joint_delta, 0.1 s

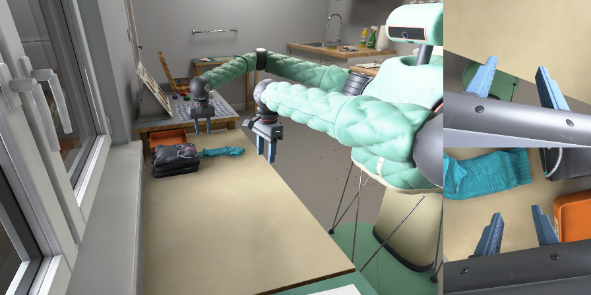R joints 110 59 -110 104 98 -85 -47, 764 -385 100, 1 -1 -100, 100 -1 1, 40. L joints 107 32 -97 119 103 -85 96, 619 7 152, 1 0 -100, 19 -98 0, 55. Torso joints 443. Base. Camera 936 738 577, -20 -87 -45, -97 24 -4

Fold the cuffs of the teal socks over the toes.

R487488501501500511513500 L507543498525503494432500
